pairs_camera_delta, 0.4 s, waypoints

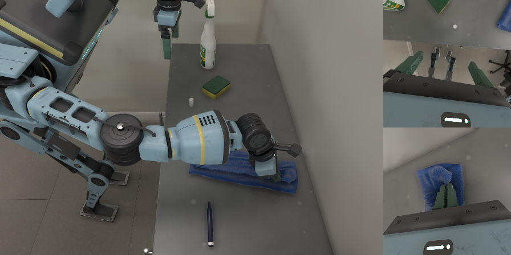R 245 139 850, 46 62 63, -15 76 -64, 4. L -63 -261 921, -1 66 75, -15 74 -66, 110. Camera 753, 1 -66 -75

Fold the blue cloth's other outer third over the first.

R: position x=+1 y=-8 z=-10 rotation rx=-0.8 ry=+3.5 rz=-3.1 grip=+2
